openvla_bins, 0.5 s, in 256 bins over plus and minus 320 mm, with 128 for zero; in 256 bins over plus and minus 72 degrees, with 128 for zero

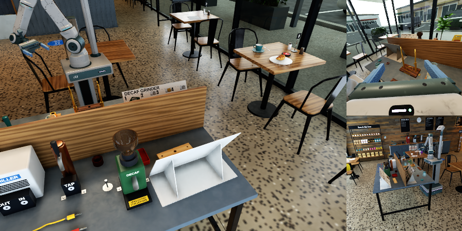R -873 -417 1487, 84 45 -29, -52 54 -67, 110. Base. Camera 949, -1 -81 -58

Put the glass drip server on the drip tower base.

171 144 124 132 106 125 255 128 128 128
